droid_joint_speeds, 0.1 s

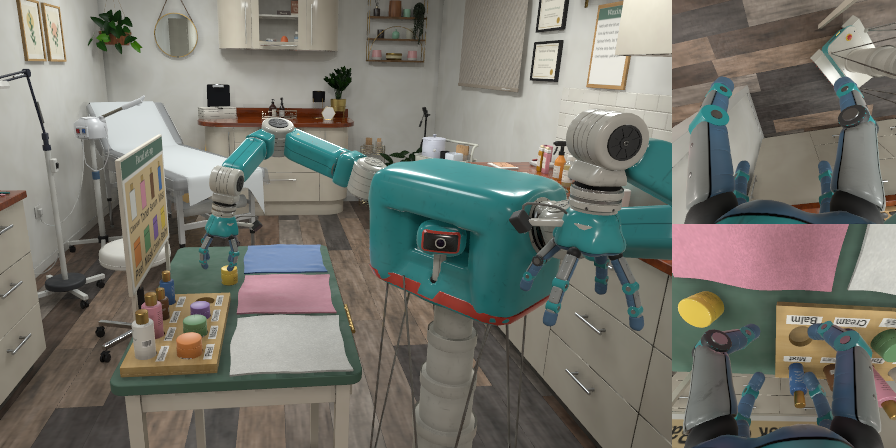R joints 95 95 -99 114 94 -70 23, 419 -443 937, 12 -7 -99, 97 23 10, 71, tips 0 -42 123, 42 0 123, 0 42 123, -42 0 123. L joints 77 94 -41 102 -69 115 -56, 374 443 1135, 0 -1 -100, 0 -100 1, 126, tips 0 73 123, 73 0 123, 0 -73 123, -73 0 123. Torso joints 399. Base. Camera 1033 704 1426, -64 -72 -29, -75 66 2

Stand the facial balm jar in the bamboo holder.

[-0.09, 0.60, 0.00, 0.22, 0.00, -0.02, -0.32, 0.43, 0.000, 0.000, 0.000, 0.000, 0.000, 0.000, 0.000, 0.000, 0.000, 0.000, 0.000, 0.000, 0.00, 0.00, 0.00, -0.01, 0.00, 0.00, 0.00, 0.00, 0.000, 0.000, 0.000, 0.000, 0.000, 0.000, 0.000, 0.000, 0.000, 0.000, 0.000, 0.000, 0.000, 0.000, 0.000, 0.00]
